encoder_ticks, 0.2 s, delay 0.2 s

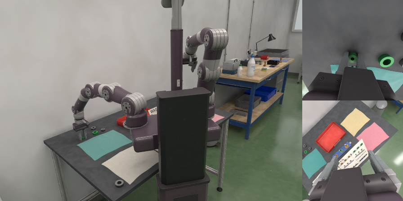R joints 1 -19 -12 134 1 44 -1, 350 -188 468, 54 0 -84, 0 -100 0, 94. L joints 41 75 6 54 0 45 -11, 461 535 14, 0 -1 -100, 50 -87 0, 26. Torso joints 806. Base. Camera -941 287 761, 92 -17 -34, -20 -98 -4
2054,1834,1913,3570,2056,2553,2040,94,2512,2906,2121,2659,2049,2557,1922,26,806,0,0,2048

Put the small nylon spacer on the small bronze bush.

2055,1833,1913,3570,2058,2553,2037,94,2511,2834,2137,2719,2048,2554,1923,21,806,0,0,2048
